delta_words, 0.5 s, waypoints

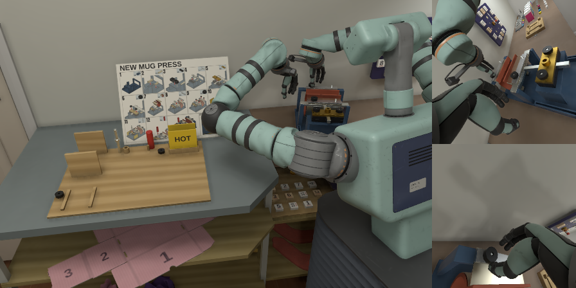R 386 551 1290, 4 100 5, 64 -7 77, 35, tips 14 17 104, 18 65 105, 3 65 105. L 242 515 1116, 0 100 0, -66 0 -75, 33, tips 13 -16 104, 18 -62 105, 3 -63 106. Base. Camera 688, -2 54 84, 100 3 0

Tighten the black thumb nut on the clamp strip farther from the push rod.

R left 11 down 2 away 3 tipnear 4 ccw 45 tipleft 1 open 3t499496500 L down 1 away 1 tipaway 0 close 1t500501500i500500500m500500500 B500500500
